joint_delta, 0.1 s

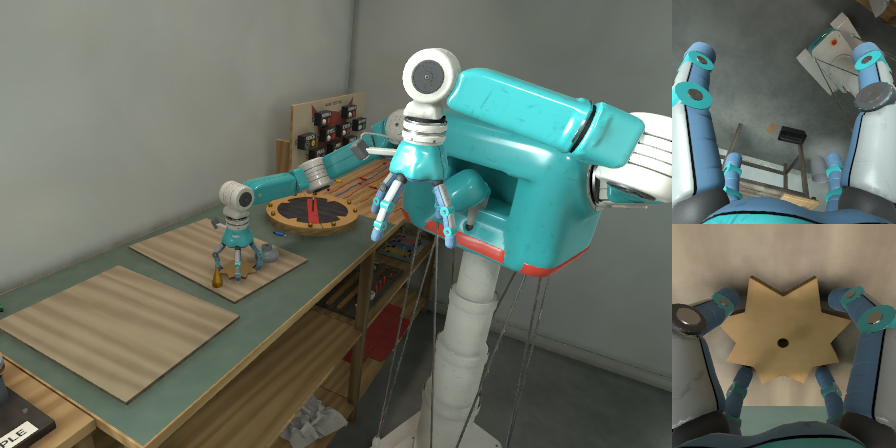R joints 23 51 -17 81 -126 93 41, 446 -481 871, 0 -1 -100, -86 51 0, 94, tips 0 -54 123, 54 0 123, 0 54 123, -54 0 123. L joints 102 42 -68 80 -74 103 -28, 484 124 1242, 0 0 -100, 0 -100 0, 126, tips 0 73 123, 73 0 123, 0 -73 123, -73 0 123. Torso joints 542. Base. Camera 986 507 1504, -62 -68 -40, -76 65 7

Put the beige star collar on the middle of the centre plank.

R500499498499498499501475t500515500i489500500m500488500r512500500 L500499500499500500500500 B500500500
